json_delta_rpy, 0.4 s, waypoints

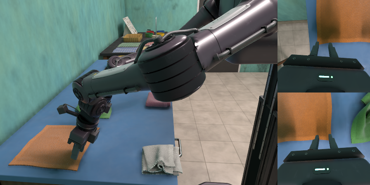R 627 -17 814, 42 0 -91, 0 -100 0, 32. L 617 182 819, 39 -2 -92, -13 -99 -3, 32. Base. Camera 324 715 1285, 12 -91 -41, -99 -12 -4

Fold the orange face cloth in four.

{"right": {"position": {"x": 0.7, "y": -0.3, "z": -11.0}}, "left": {"position": {"x": 15.2, "y": 0.7, "z": -19.3}, "rotation": {"roll": -1.6, "pitch": -1.3, "yaw": 6.3}}, "base": {"forward": 0.0, "left": -0.1, "turn_left": 0.0}}
